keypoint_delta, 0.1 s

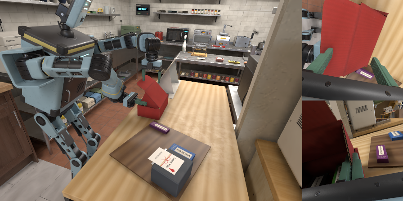R -15 466 848, 93 2 -35, -35 4 -93, 2. L 15 350 929, 1 100 0, 95 -1 -31, 85. Base. Camera 559, 2 47 88, 100 -4 0

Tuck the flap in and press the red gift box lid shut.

R501500499498500496501499504 L494525503503500499494499502 B500500500
